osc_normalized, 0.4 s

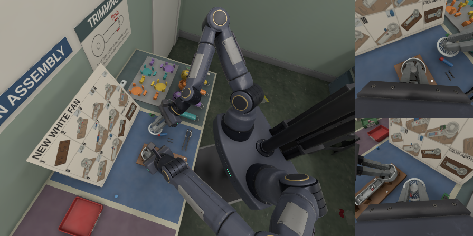R 464 -218 81, 69 15 -71, 21 -98 0, 20. L 517 -107 57, 29 -57 -77, -89 -46 0, 16. Base. Camera 537 106 773, -23 -44 -87, -96 27 12

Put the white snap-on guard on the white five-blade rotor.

[-0.004, -0.001, 0.002, 0.000, 0.000, 0.000, 1.00, -0.002, -0.005, 0.018, 0.000, 0.000, 0.000, 1.00, 0.000, 0.000, 0.000]
